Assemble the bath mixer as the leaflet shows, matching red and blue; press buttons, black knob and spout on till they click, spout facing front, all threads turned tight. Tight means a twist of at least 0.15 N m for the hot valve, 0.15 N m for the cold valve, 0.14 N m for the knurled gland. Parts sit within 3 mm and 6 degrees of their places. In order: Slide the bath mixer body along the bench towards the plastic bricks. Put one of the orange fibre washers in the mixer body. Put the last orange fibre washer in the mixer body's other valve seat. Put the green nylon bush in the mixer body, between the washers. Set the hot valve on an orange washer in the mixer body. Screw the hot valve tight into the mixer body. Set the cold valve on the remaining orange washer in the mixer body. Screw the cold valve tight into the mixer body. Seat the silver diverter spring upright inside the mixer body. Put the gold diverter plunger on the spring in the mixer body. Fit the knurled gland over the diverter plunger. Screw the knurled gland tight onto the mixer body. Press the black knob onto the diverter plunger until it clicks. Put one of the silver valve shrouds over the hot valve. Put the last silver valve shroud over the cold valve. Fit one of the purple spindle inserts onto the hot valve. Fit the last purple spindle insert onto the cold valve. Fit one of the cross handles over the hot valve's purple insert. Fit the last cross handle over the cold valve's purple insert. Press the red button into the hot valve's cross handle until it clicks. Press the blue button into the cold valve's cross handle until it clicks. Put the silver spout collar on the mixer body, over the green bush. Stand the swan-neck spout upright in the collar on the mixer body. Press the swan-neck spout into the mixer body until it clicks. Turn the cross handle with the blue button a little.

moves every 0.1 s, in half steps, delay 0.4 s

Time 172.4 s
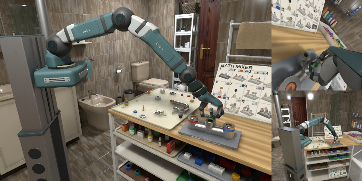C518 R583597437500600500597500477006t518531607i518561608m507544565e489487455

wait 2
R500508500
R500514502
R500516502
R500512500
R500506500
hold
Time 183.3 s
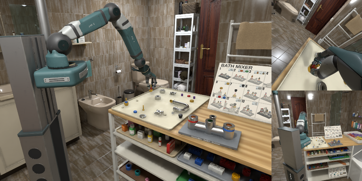C518 R525599573500600500578500563012t515533624i524558625m507563626e468473522

R537472391500522500500
R539474389498522500500
R539478389498522500500
R537482389500522502500
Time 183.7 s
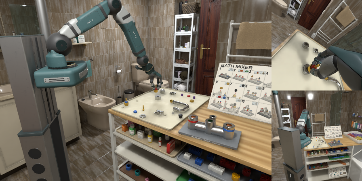C518 R533593551500600500586500551012t515533624i524558625m507563626e471465510

R539482389500524500500
R539484387500524500500
R539488387498522500500
R539492387498522500500t501511497m499491496
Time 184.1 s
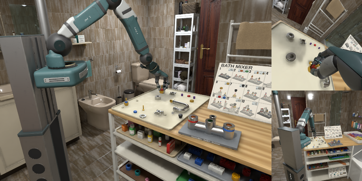C518 R540588529500600500593500536012t515533624i524558625m507563626e473460499

R537494387500522500500
R537496387500522500500
R537498387500522500500
R537500387500522500500
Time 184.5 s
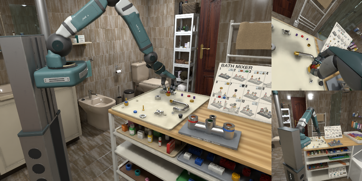C518 R547585507500600500598500520012t515533624i524558625m507563626e474458488

R537500387498520500500i498494498m500496498
R537498387498520500500
R537498387498520498500
R535502391500518498500
